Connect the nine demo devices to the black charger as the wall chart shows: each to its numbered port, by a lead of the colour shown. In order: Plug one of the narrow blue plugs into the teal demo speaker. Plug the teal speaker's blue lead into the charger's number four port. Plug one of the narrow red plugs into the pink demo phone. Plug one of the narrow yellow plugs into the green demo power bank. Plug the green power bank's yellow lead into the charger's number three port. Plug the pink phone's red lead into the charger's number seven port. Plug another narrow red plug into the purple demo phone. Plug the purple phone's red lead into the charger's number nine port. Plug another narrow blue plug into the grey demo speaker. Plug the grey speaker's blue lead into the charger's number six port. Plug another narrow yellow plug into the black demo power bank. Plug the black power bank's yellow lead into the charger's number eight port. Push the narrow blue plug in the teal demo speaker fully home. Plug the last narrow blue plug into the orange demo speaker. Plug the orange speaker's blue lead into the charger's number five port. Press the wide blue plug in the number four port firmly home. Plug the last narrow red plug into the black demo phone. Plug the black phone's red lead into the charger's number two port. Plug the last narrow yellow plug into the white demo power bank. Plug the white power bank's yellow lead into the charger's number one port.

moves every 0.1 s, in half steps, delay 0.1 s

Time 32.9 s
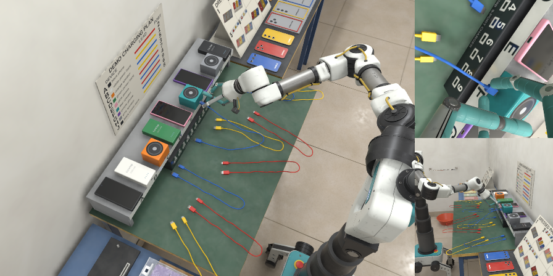C556 R495808507443579524427438529046t500553654i515508699m485508699e626745501

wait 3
R501498497502502503500
R502500496503504505500
R501502494503504508500
R501500494504504509500
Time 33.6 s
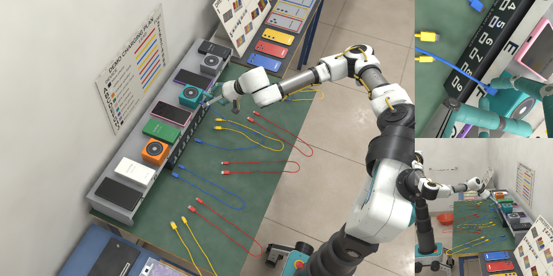C556 R495808507442577526428437529046t500553654i515508699m485509700e627746501

R501502494504504509500
R501500494504504509500
R501502494504504509500
R501502494505504511500
